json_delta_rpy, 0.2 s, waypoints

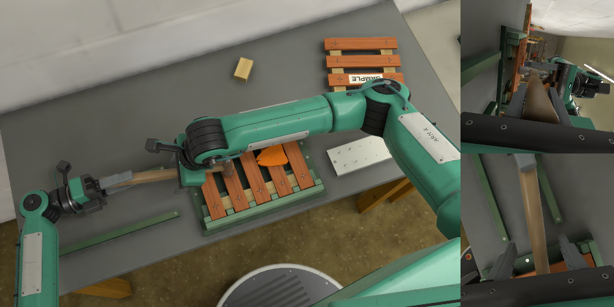R 520 103 84, 12 35 -93, 95 -31 0, 65. L 559 205 93, -13 -99 3, 2 2 100, 32. Base. Camera 198 132 1060, 30 -16 -94, -45 -89 0

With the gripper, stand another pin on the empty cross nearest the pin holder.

{"right": {"position": {"x": -0.2, "y": -0.2, "z": 0.6}, "rotation": {"roll": -0.1, "pitch": 0.1, "yaw": 0.0}, "grip": 0.24}, "left": {"position": {"x": -0.1, "y": -0.1, "z": 1.4}, "rotation": {"roll": -1.6, "pitch": 0.4, "yaw": -0.1}, "grip": 0.00}, "base": {"forward": 0.1, "left": 0.1, "turn_left": 0.0}}
